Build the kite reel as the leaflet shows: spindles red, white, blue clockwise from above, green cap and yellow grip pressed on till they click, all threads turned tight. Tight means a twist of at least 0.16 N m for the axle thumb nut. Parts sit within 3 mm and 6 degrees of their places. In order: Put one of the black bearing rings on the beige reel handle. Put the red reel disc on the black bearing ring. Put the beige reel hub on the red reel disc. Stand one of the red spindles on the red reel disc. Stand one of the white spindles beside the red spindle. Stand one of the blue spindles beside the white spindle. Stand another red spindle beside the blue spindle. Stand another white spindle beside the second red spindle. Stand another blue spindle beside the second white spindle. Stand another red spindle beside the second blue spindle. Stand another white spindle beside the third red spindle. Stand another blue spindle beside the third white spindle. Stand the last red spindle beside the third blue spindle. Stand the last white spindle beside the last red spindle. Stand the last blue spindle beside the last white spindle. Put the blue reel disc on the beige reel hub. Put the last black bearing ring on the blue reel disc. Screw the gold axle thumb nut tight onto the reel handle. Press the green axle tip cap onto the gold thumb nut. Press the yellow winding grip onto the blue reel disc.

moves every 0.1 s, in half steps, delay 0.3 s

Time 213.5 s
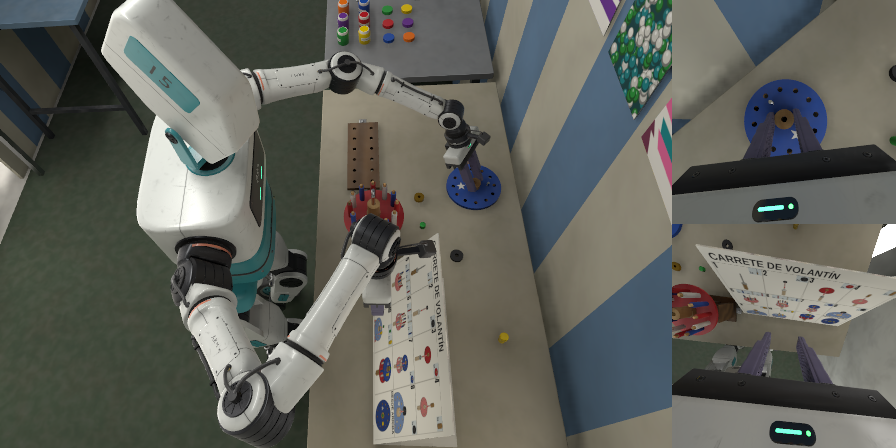C560 R504729335500600500496500400048e460669275 L581799449536591477445500416033e489714482

L484408493508534505500
L477402489508536505500
L469402484508536505500
L461406479506536506500
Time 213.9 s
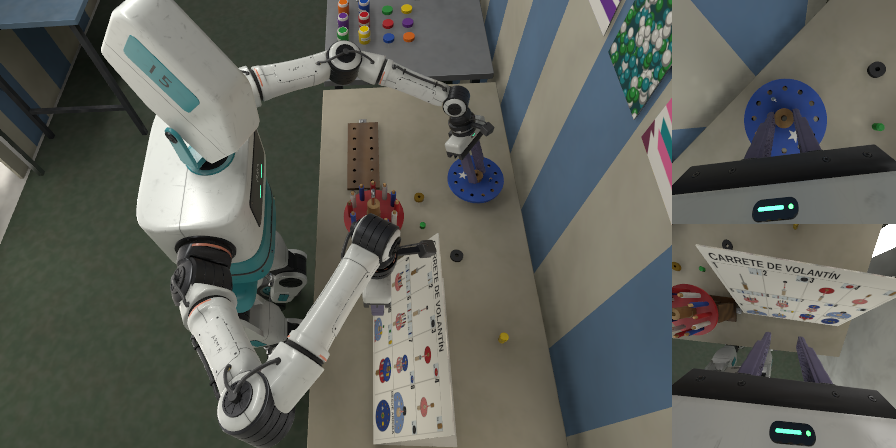C560 R504729335500600500496500400048e460669275 L580784448529592475432502427033e489705484

L455410476504538507500e491452508
L448416473503538505500e492452510
L441420466502538503500e488456515
L435426463500538504500e487460513
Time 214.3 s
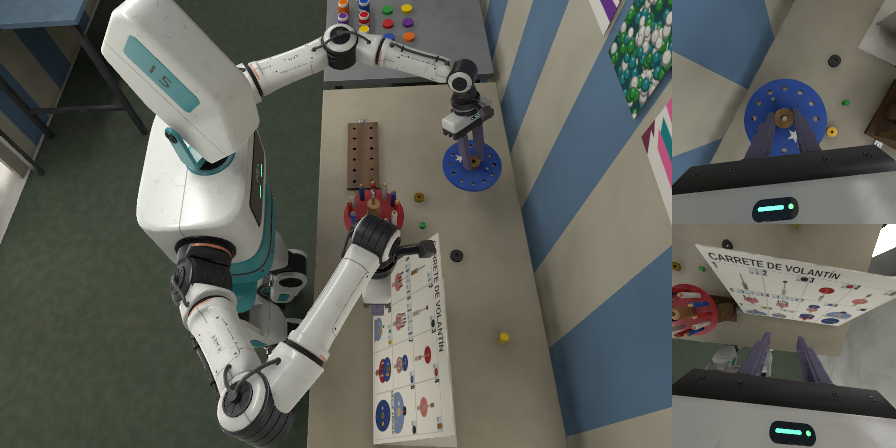C560 R504729335500600500496500400048e460669275 L571763444519594473414503449033e488694486

L430430463500538504500
L426436461500538504500
L422442457498536504500
L418448454496536505500
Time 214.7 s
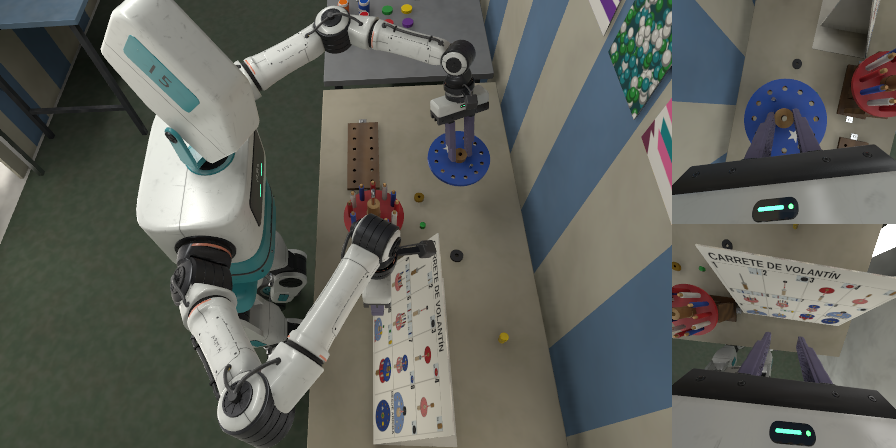C560 R504729335500600500496500400048e460669275 L558747436508595471403501475033e485685490

L416454455496538505500e487478510
L415460454495538503500e489480509
L411464451495538503500e489486509
L409470451493538504500e493492507
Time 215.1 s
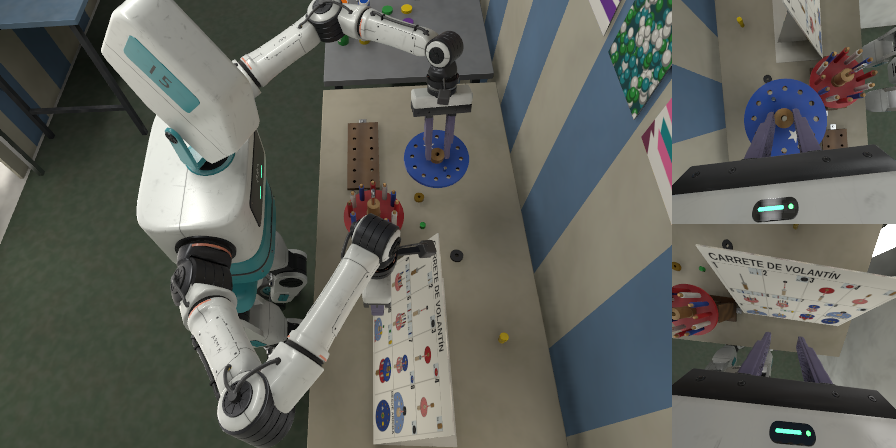C560 R504729336500600500496500400048e460669275 L540735427498595468400499503033e481680493

L410478450492536502500e494496506
L410488450490536504500e498500504
L414500452490534504500e499506506
L424512457490530504500
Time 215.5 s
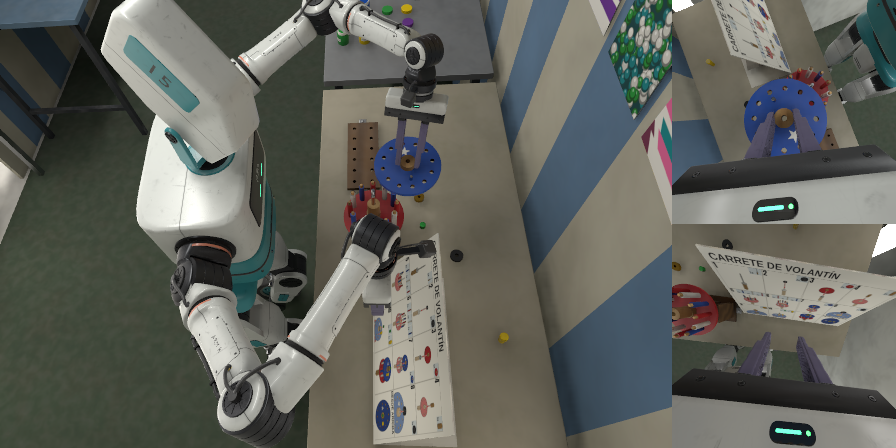C560 R504729335500600500496500400048e460669275 L520729417487593467405498531033e479678495

L450520472492522502500
L478524488496512500500
L493516497
hold
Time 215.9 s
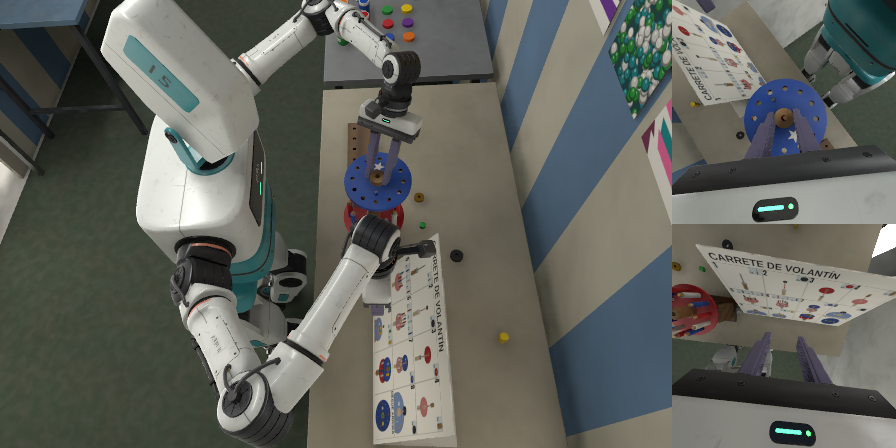C560 R504729335500600500496500400048e460669275 L504731408478591465414499552033e480680495

hold
hold
hold
hold
hold
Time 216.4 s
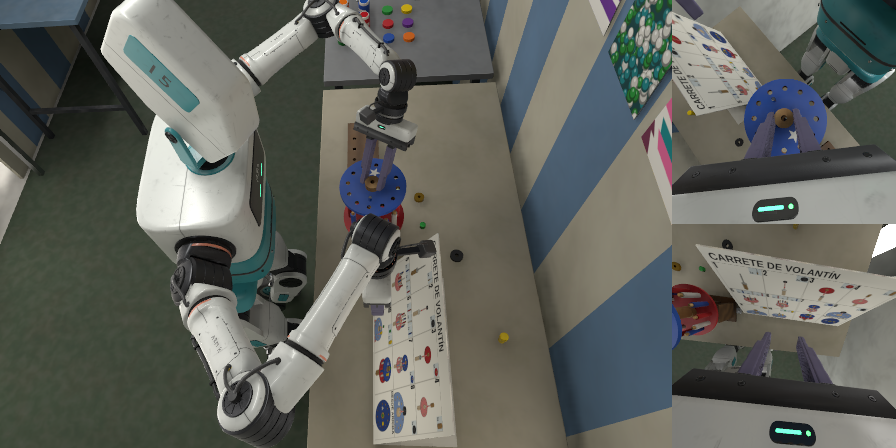C560 R504729335500600500496500400048e460669275 L504733408478591464415500553033e480681496

hold
L502498499498494501500
L502500499498488501500
L500500500498482501500
L498500501498482501500
L501500502498486501500
L501502502498492501500
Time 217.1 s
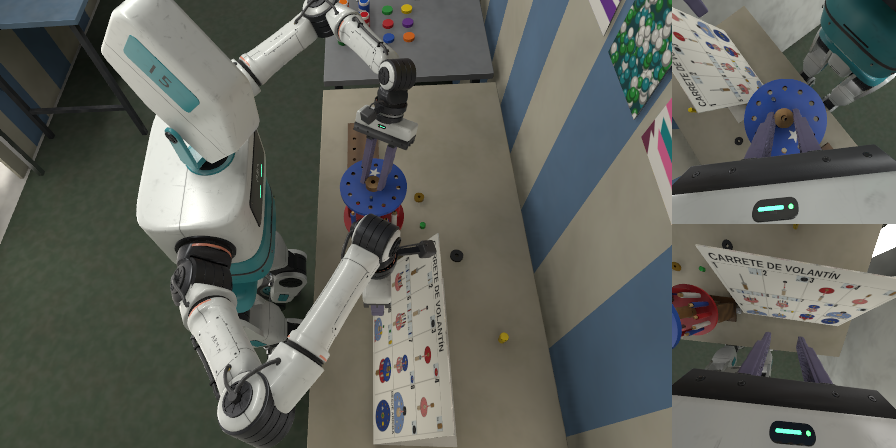C560 R504729335500600500496500400048e460669275 L504733408480590462412500548033e479681498

L500506500
L500508500
L500508500
L500510500e498496501
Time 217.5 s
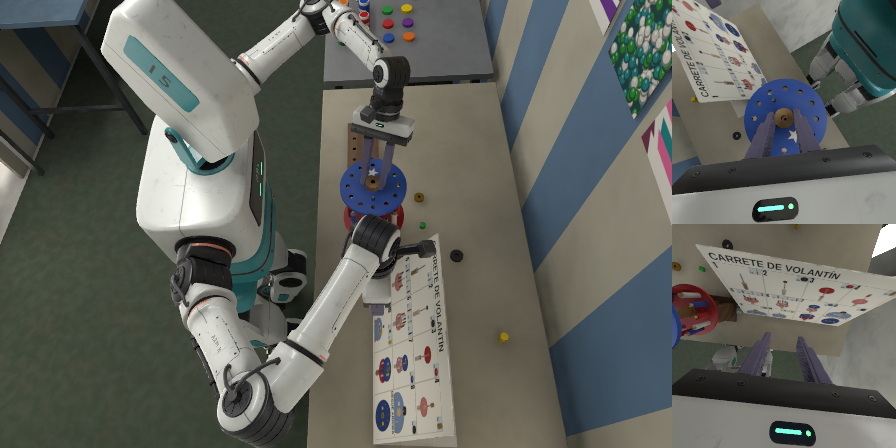C560 R504729335500600500496500400048e460669275 L504733408483590460408500539033e478682500

L500510500
L500508500
L500510500
L500510500
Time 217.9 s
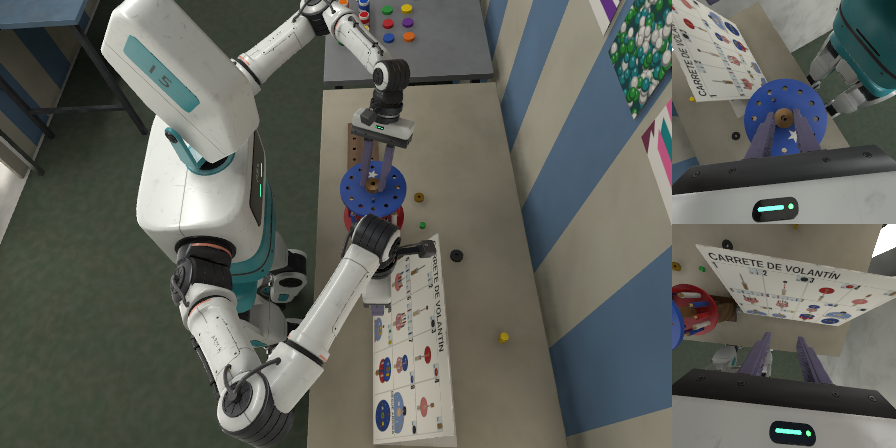C560 R504729335500600500496500400048e460669275 L504736408482590460408500540033e477682500

L500508500
L500508500
L500510500
L500510500
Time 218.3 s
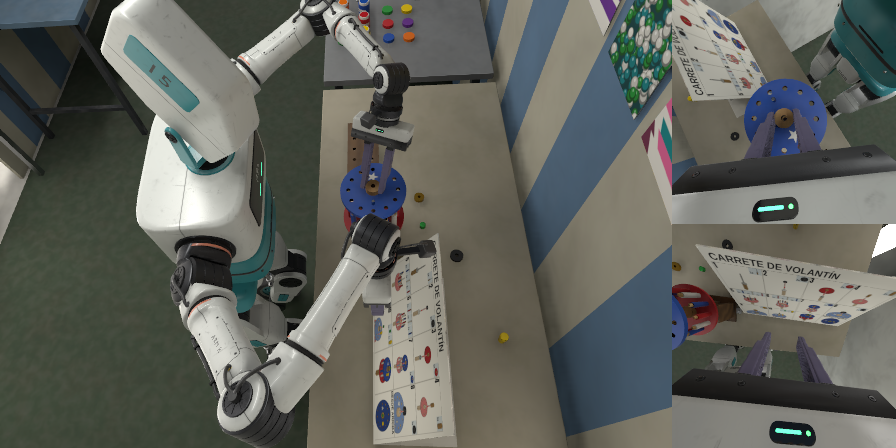C560 R504729335500600500496500400048e460669275 L504738408483590460408500540033e478683500

L500508500
L500508500
L500510500
L500508500
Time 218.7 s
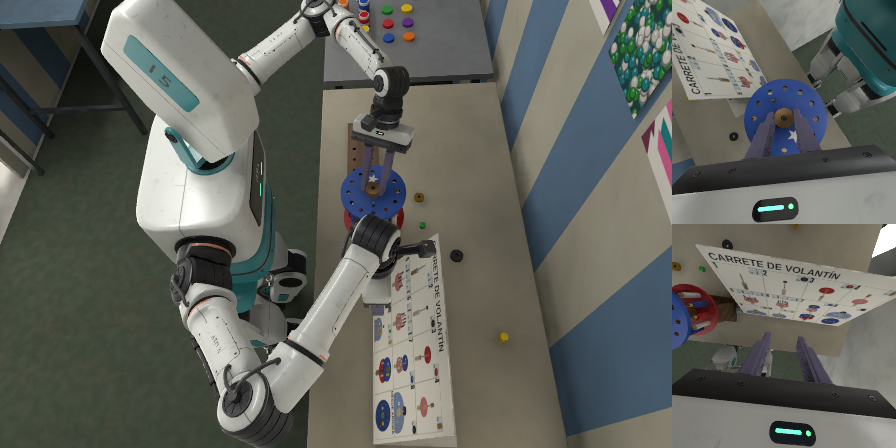C560 R504729335500600500496500400048e460669275 L504740408482590460408500540033e478684500

hold
hold
hold
hold
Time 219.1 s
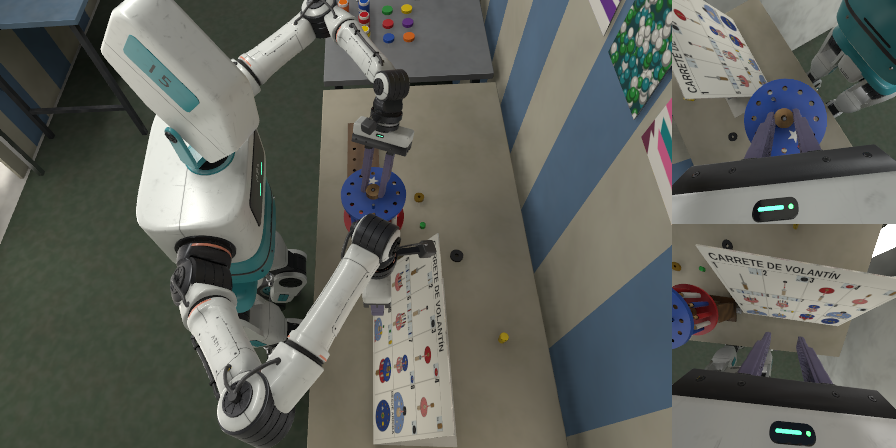C560 R504729335500600500496500400048e460669275 L504742408482590460408500540033e478685500

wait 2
L498498501
L498500501
L498504501
L500508500
L500508500
L500510500
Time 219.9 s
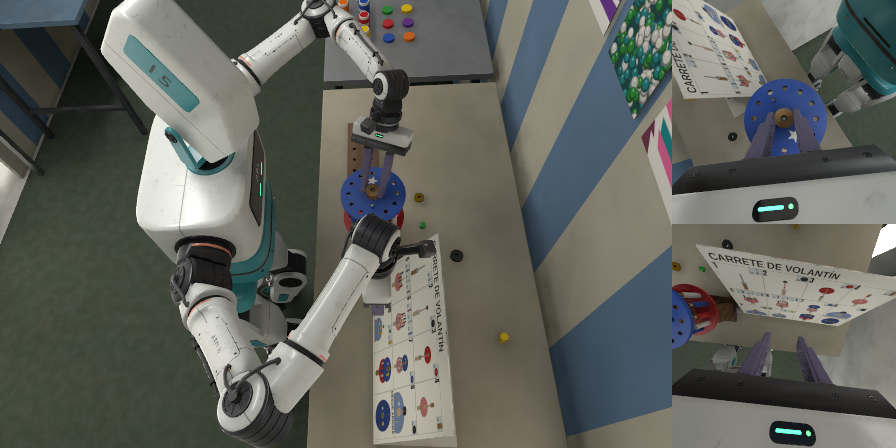C560 R504729335500600500496500400048e460669275 L504742408483590460408500540033e478685500

L500510500
L500508500
L500508500
L500510500
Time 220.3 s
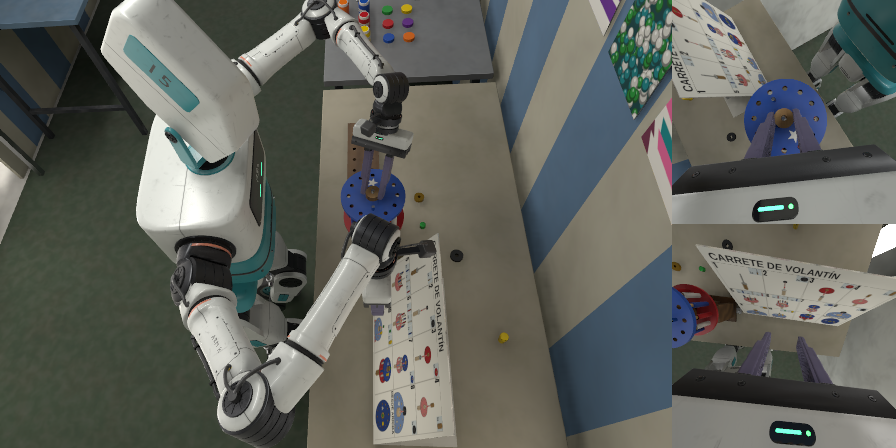C560 R504729335500600500496500400048e460669275 L504744408482590460408500540033e478686501

L500510500
L500510500
L500510500
L500510500
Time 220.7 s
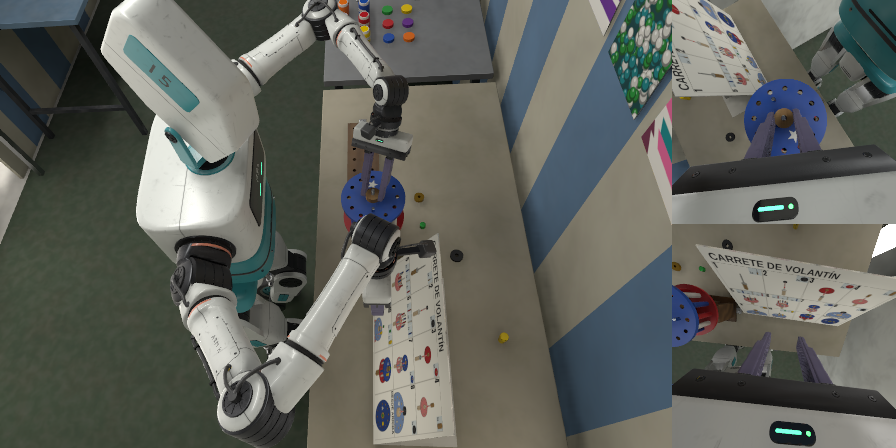C560 R504729335500600500496500400048e460669275 L504746408483590460408500540033e478687501

L500508500
L500508500
L500510500
L500510500
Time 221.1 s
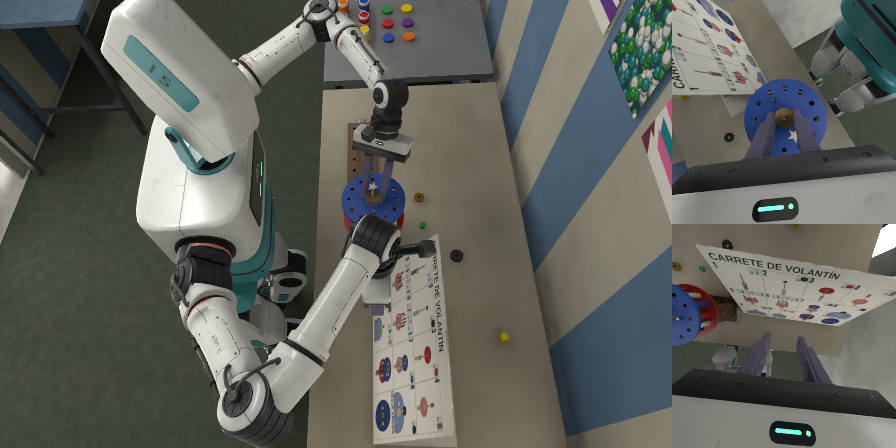C560 R504729335500600500496500400048e460669275 L504749408482590460408500540033e478688501

L500510500
hold
L499502498e497490502
Le499490498
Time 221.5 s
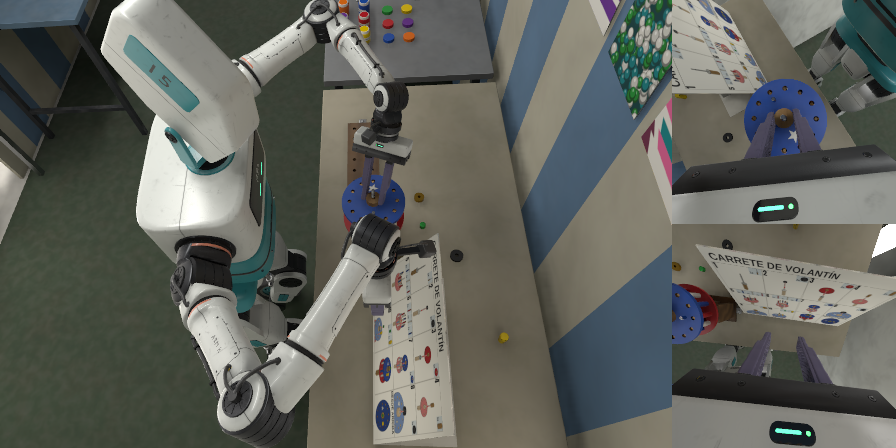C560 R504729335500600500496500400048e460669275 L504751408482590460408500540033e479689501

L500500500500500500500
hold
L500502500500500500513
hold
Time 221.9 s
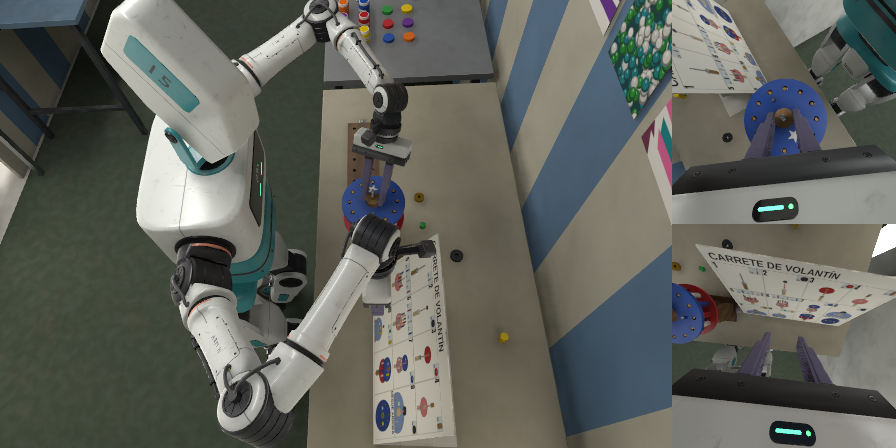C560 R504729335500600500496500400048e460669275 L504751408483590460408500539033e478688501

hold
hold
hold
hold
hold
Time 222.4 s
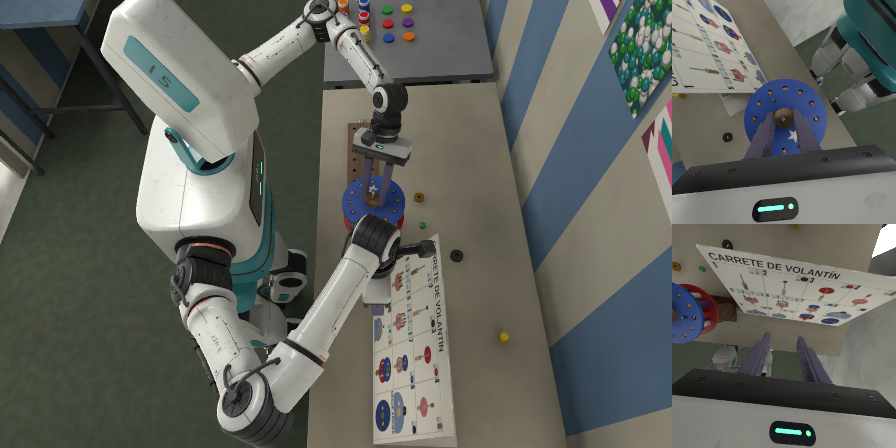C560 R504729335500600500496500400048e460669275 L504751408483590460408500539046e478688501

hold
L500486500
L500468500500498500500
L506442499506486501500
L515422498508476502500
L532424492511472503500
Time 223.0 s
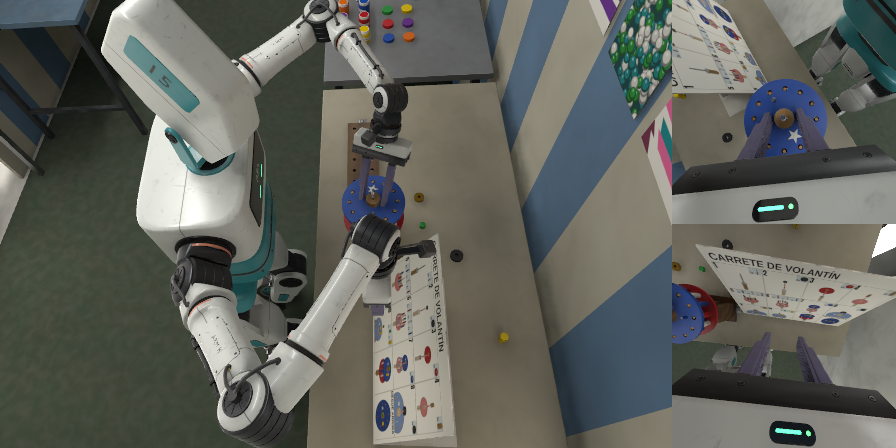C560 R504729335500600500496500400048e460669275 L504749408483590460408500539046e478687501

L554444485509470504500e514456458
L576480479509468504500e523470446
L590516475510466501500e532490438
L592544474510466501500e534504437
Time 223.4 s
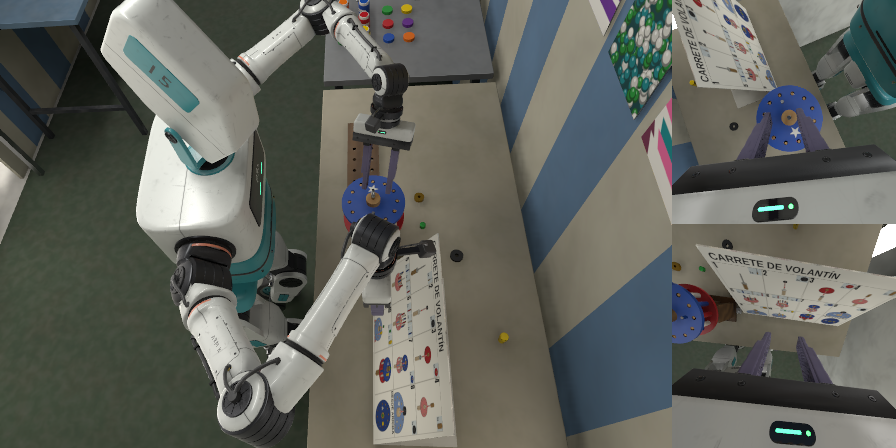C560 R504729336500600500496500400048e460669275 L509734407488592463403497522046e479677495

L589560476509464499510
L583572479509462499500
L579580480506462499500
L573586481505462497500
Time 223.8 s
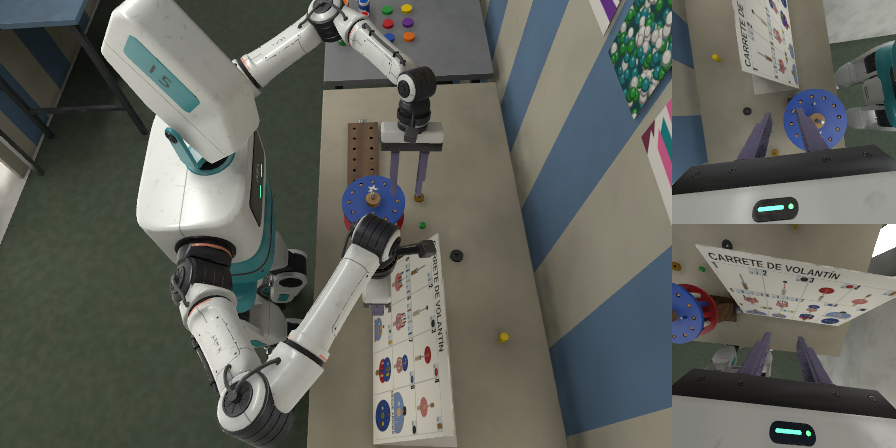C560 R504729335500600500496500400048e460669275 L528738401495595468400494497046e486677481

L569588483505462497500e521536447
L565590483505462497500e519540444
L562594486505464497500e515546444
L555598487504464495500e511548446
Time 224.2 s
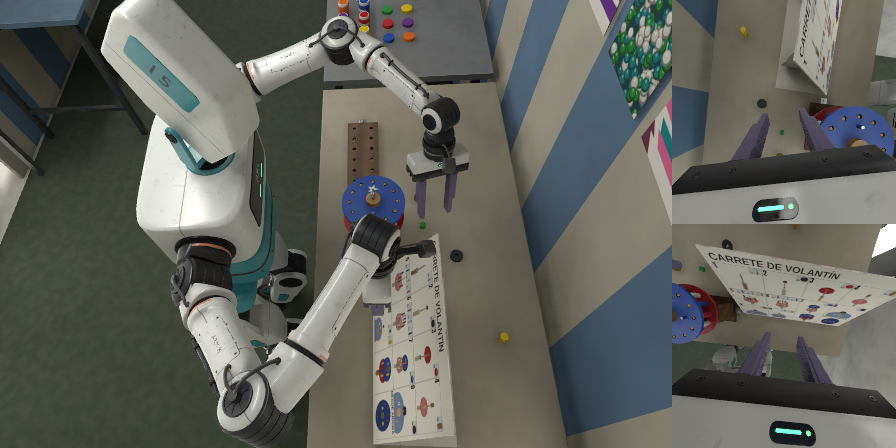C560 R504729335500600500496500400048e460669275 L544756397504596473405495468056e492685469

L548600489503462493500
L537598491501464494500
L527592495501468494500
L515570498500478496500
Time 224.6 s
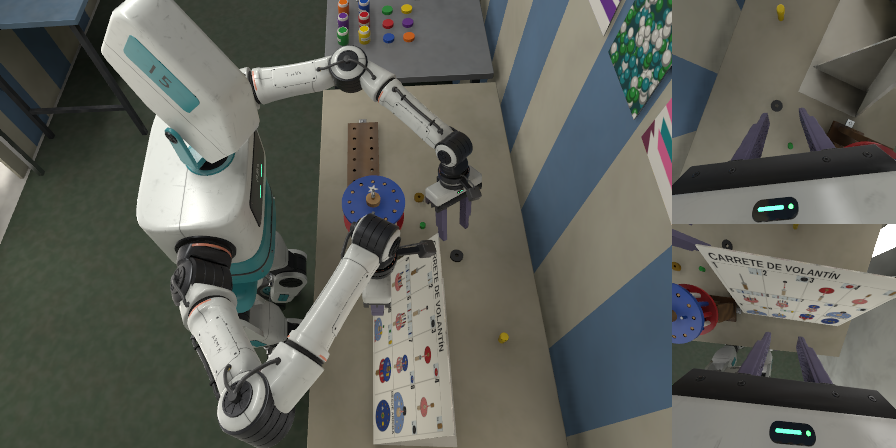C560 R504729335500600500496500400048e460669275 L557776394512597478418497443056e495696456

L504544500501488497500
L501520502
L500508500
hold
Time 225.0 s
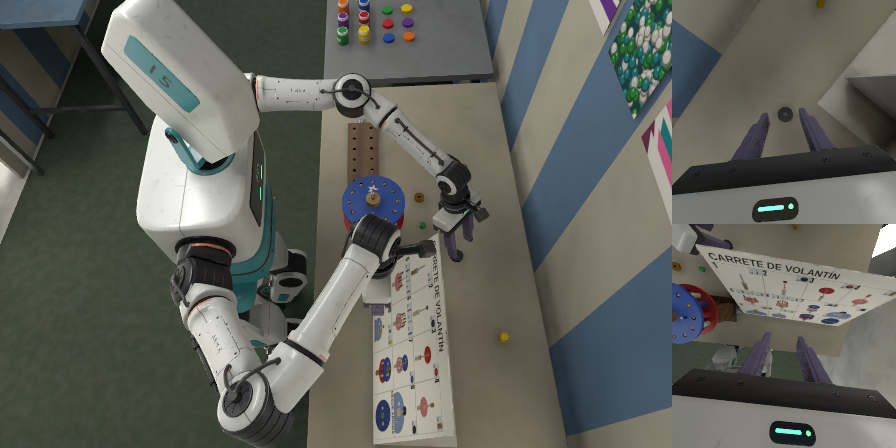C560 R504729335500600500496500400048e460669275 L562792393518597482431499428056e494705451

hold
hold
L498512501
L497524502499498498500
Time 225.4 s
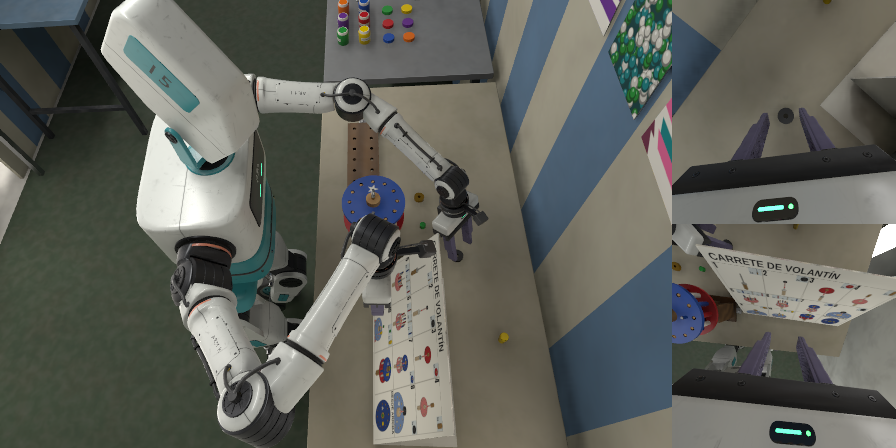C560 R504729335500600500496500400048e460669275 L562794392519597483432500427056e494706450

L497534499
L500538500500500500500e497522488
L499532498e498516485
L500518500
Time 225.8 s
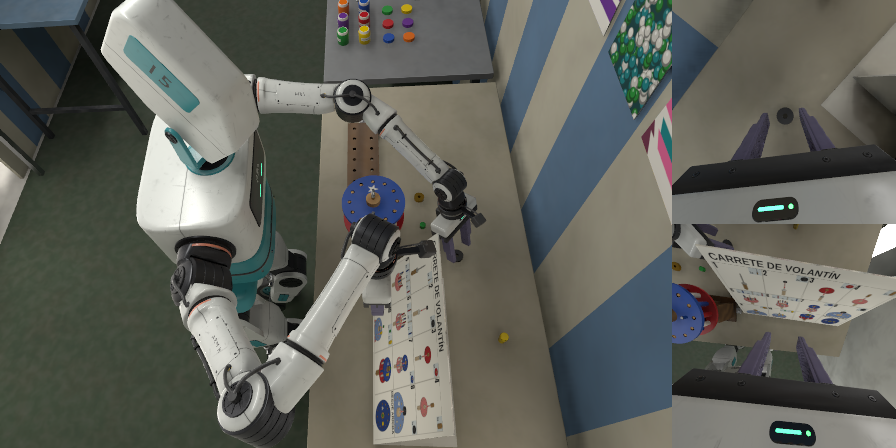C560 R504729335500600500496500400048e460669275 L562798393520596482432500426056e494708450

L500508500
L500502500
hold
hold
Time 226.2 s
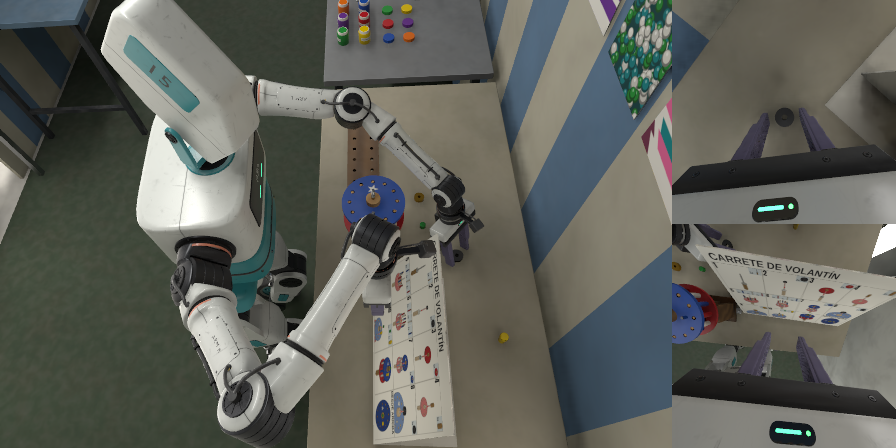C560 R504729335500600500496500400048e460669275 L561803393519597482432500427056e494711448

hold
L500500500500500500470
hold
hold
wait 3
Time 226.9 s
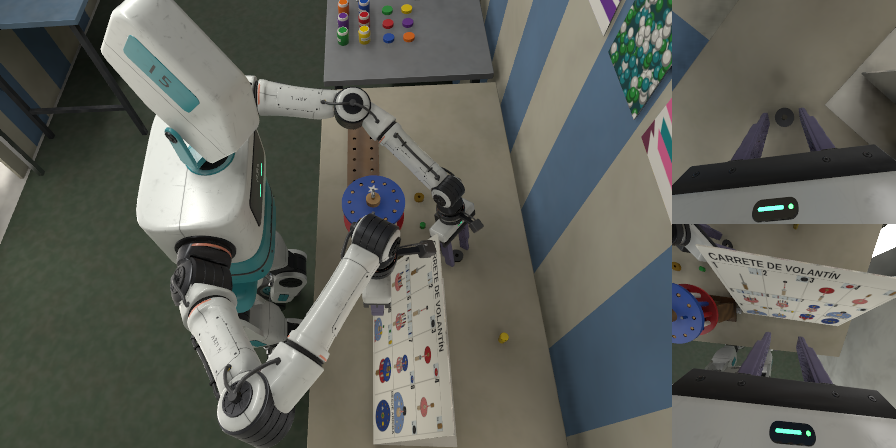C560 R504729335500600500496500400048e460669275 L561803393519597482432500427054e494711448

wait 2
L500486500
L500466500
L494438501
L486414504
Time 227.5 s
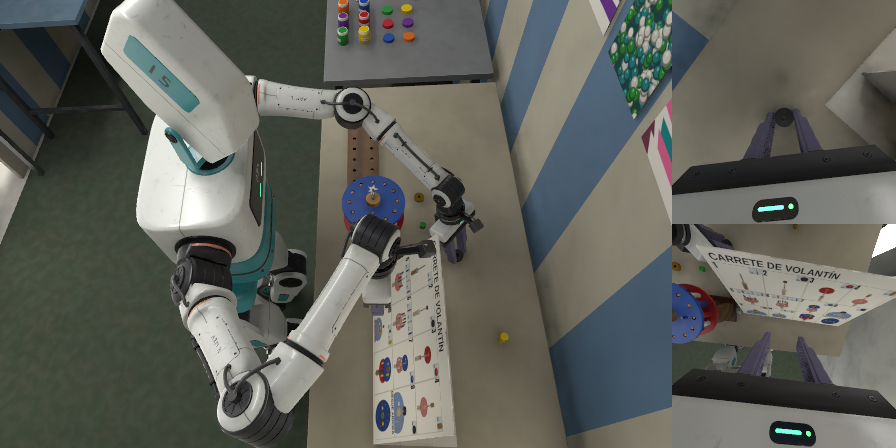C560 R504729335500600500496500400048e460669275 L561803393519597482432500427034e494710449

L475400509e500422542
L464398510e494416544
L453400512e487420548
L446404515e481424549
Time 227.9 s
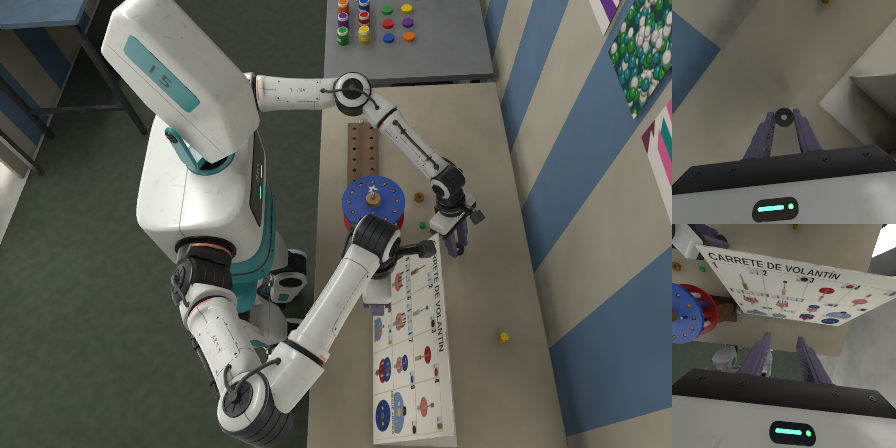C560 R504729335500600500496500400048e460669275 L559788393520596482432501427034e495697456

L438408517e475426551
L432410519e471432548
L425416520e467438549
L424422521e463442546
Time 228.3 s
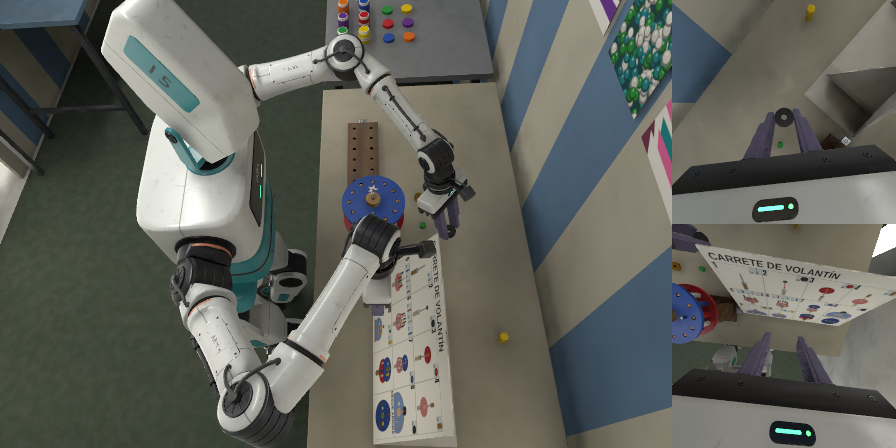C560 R504729335500600500496500400048e460669275 L549766396520596482432501427034e491679467

L419426522e458446547
L413430523e456450546
L409436523e453456545
L409444523e452462544
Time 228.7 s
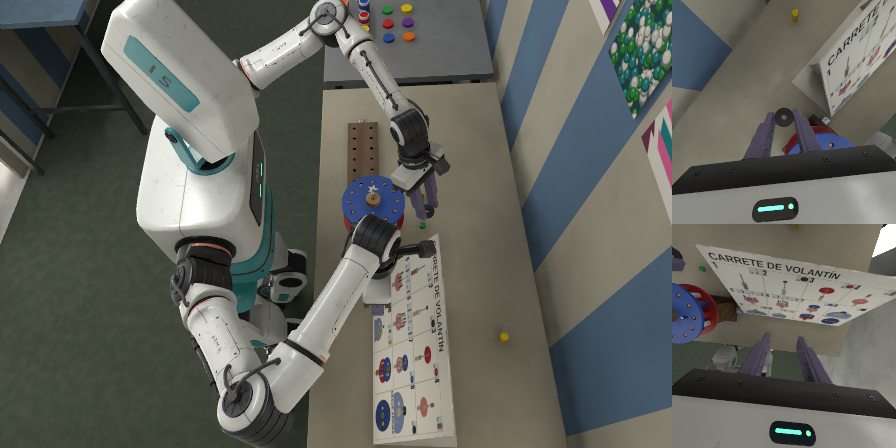C560 R504729335500600500496500400048e460669275 L533748401520596482432501427034e482666478

L414462525e457472541
L425480520e466482533
L452504513e482494520
L477518505
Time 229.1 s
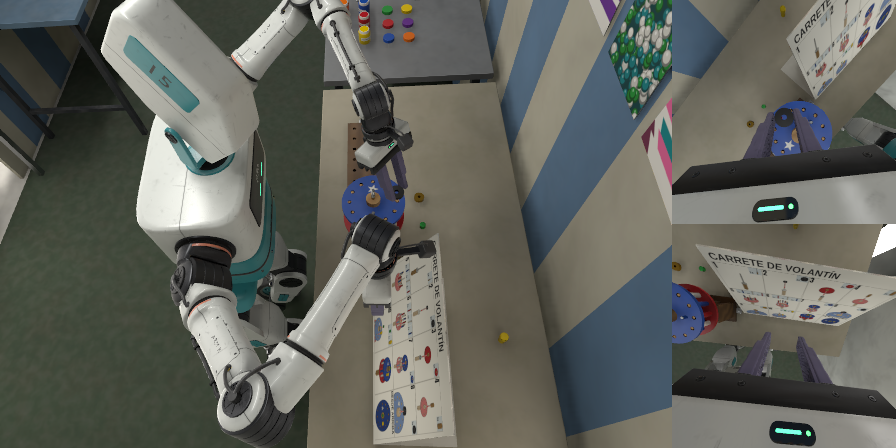C560 R504729335500600500496500400048e460669275 L514735406521596482432501427034e472657488

L494514501499500503500
hold
L500500500
hold
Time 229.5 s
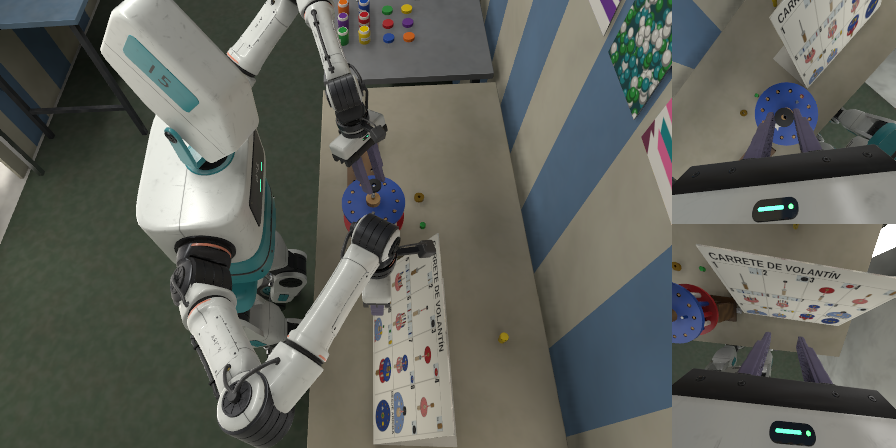C560 R504729335500600500496500400048e460669275 L505736409519597482432500427034e470657491

hold
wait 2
L500508500
L499516498
L498522501
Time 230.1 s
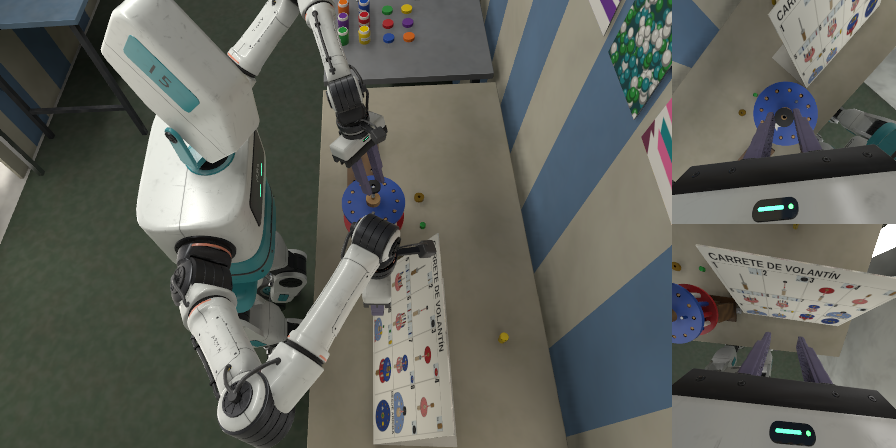C560 R504729335500600500496500400048e460669275 L505736409519597482432500427034e470657491

L498526501
L500534500
L502540499
L500534500
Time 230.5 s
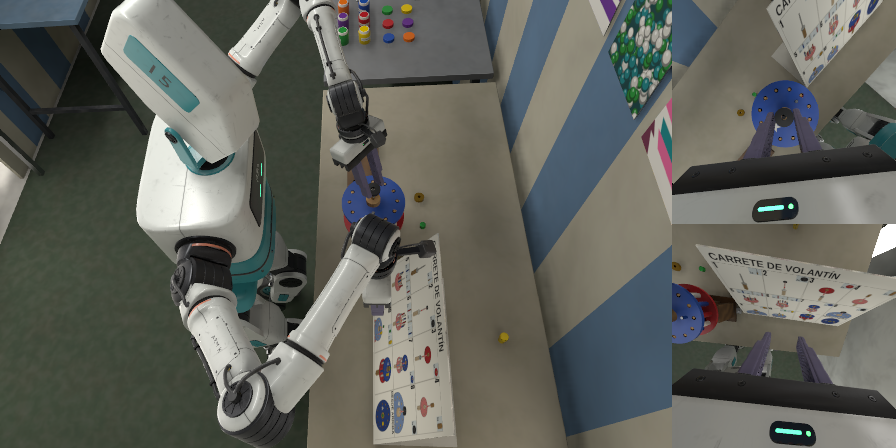C560 R504729335500600500496500400048e460669275 L504740409519597482432500427034e471659491

L500522500
L500510500e501496494
Le499494494
hold
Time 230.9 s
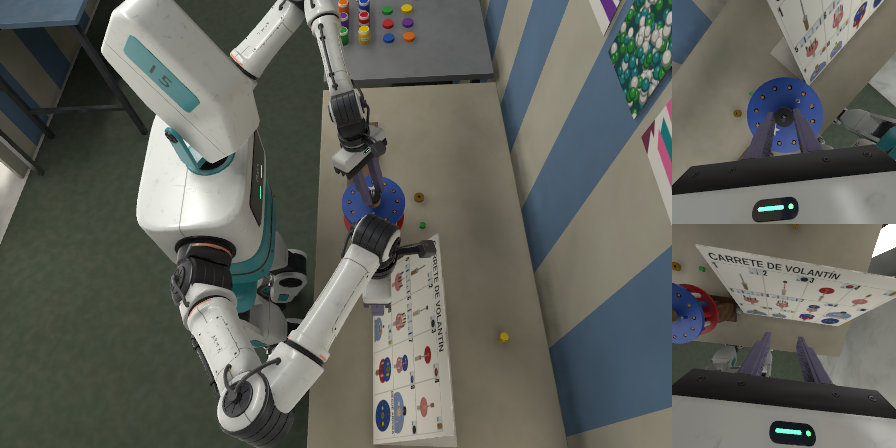C560 R504729335500600500496500400048e460669275 L505747409519597482432500427034e473661490

hold
L500500500500500500514
hold
hold
hold
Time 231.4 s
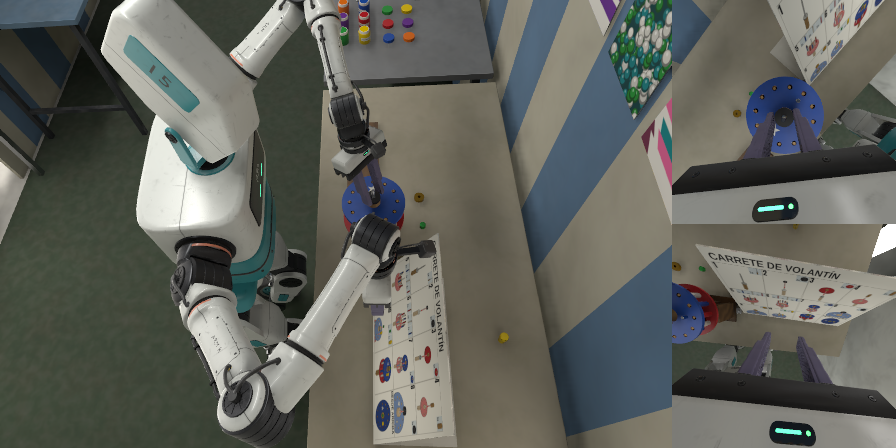C560 R504729335500600500496500400048e460669275 L505748409519597482432500427034e473660490

hold
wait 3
L500488500
L501472502
L506450506501496502500
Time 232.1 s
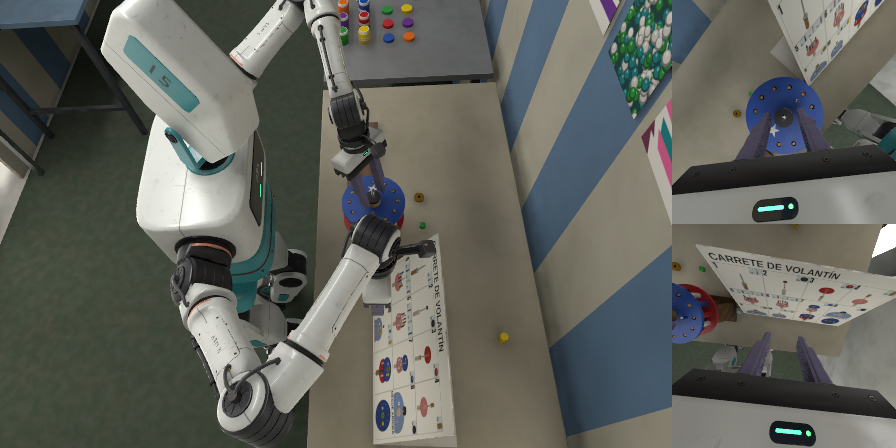C560 R504729335500600500496500400048e460669275 L505748408519597482432500427048e473660490

L512434512503494505500
L526440526504492507500
L544458541504492507500
L559492553502490508500e499512514
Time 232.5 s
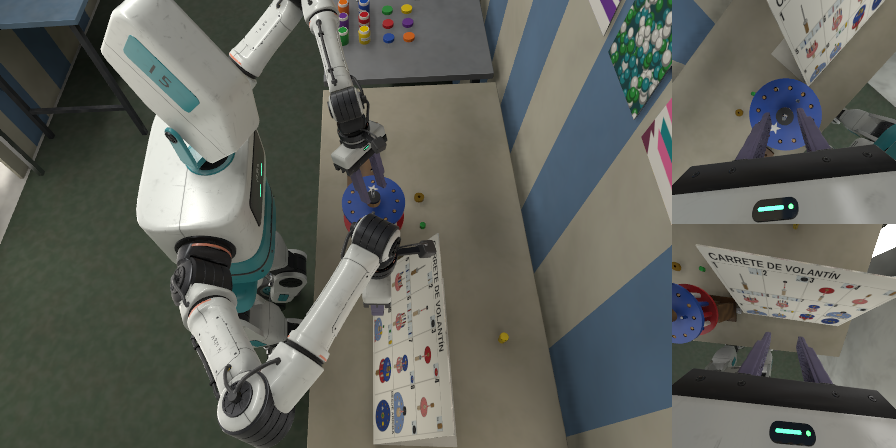C560 R504729335500600500496500400048e460669275 L505740409518597483433500425048e471658491

L566522561502490508500e507522512
L564546562504490507500e515530509
L561562557506490506500
L555572551505490504500
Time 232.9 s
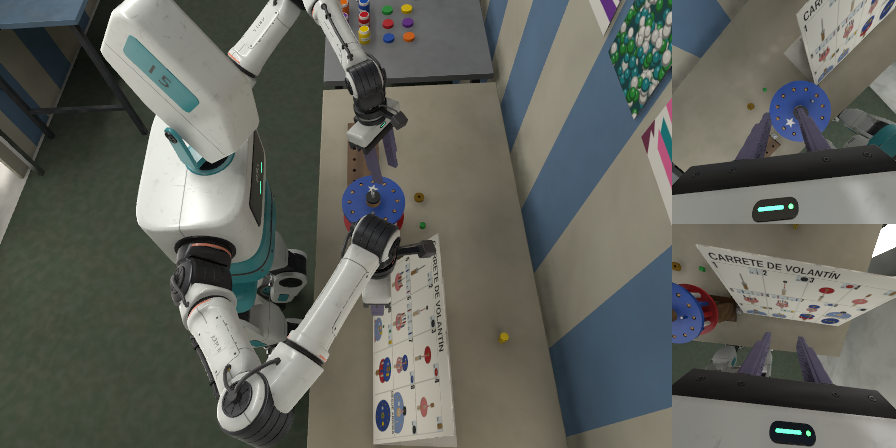C560 R504729335500600500496500400048e460669275 L516734419514598486439497421048e471661494

L549578545505488504500
L541584540506488506500e525536491
L535588535506490506500e527536486
L532590529505490504500e527542486
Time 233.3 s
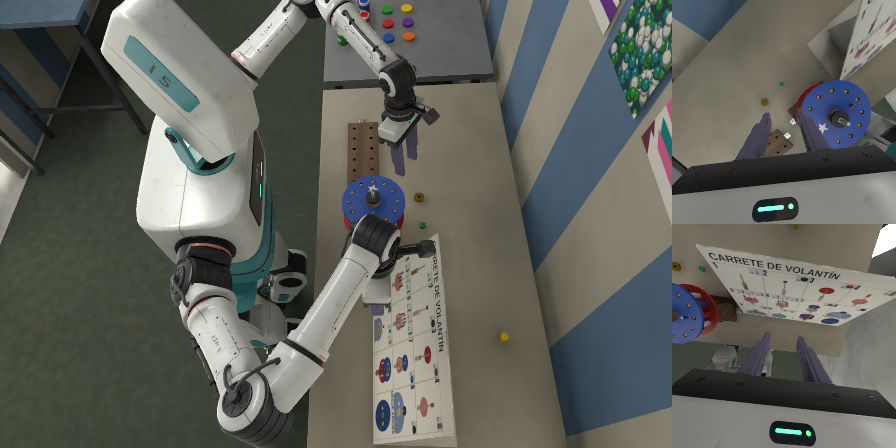C560 R504729335500600500496500400048e460669275 L529748431510599490445497417048e476669494

L527594525505490504500e527546483
L521598522506490506500e528550480
L515598517505490504500e527550479
L510592513505490504500e525548475
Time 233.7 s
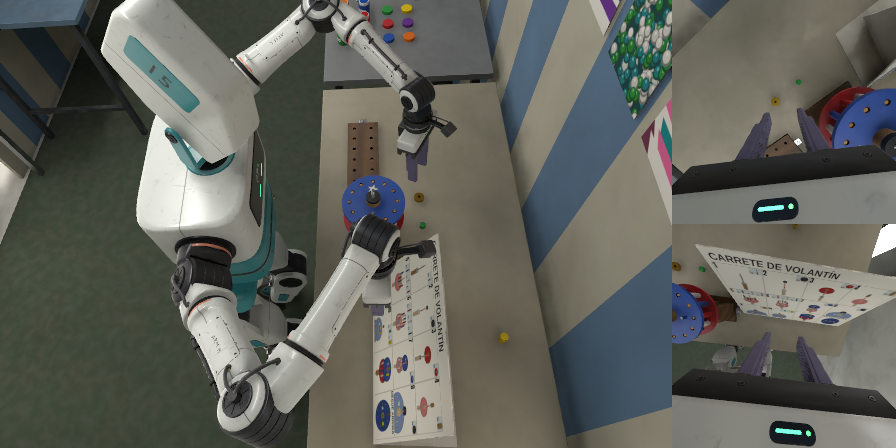C560 R504729335500600500496500400048e460669275 L536767438505600495452498412048e482679491

L507580507505490504500
L502558503
L501536502502496499500e504536502
L500516500
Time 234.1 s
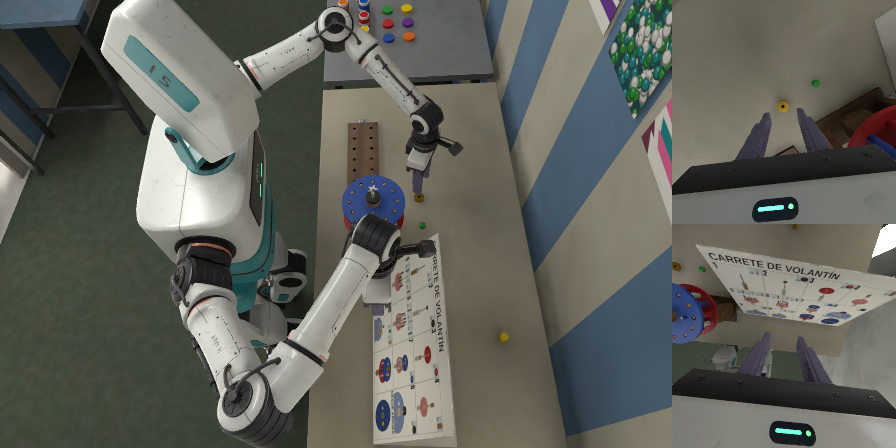C560 R504729335500600500496500400048e460669275 L539788441500600499459499409048e488690485

hold
hold
hold
hold
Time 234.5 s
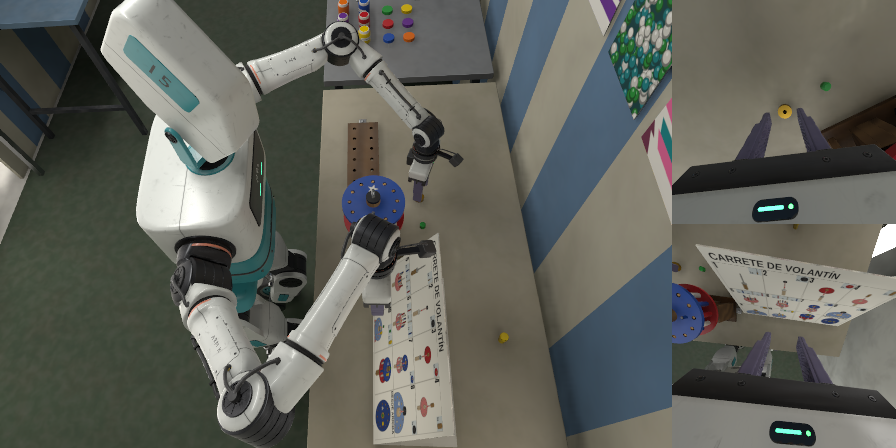C560 R504729336500600500496500400048e460669275 L539795442500600500461500408048e488695486

L500512500
L499524498
L499534498
L499536498
L499530498
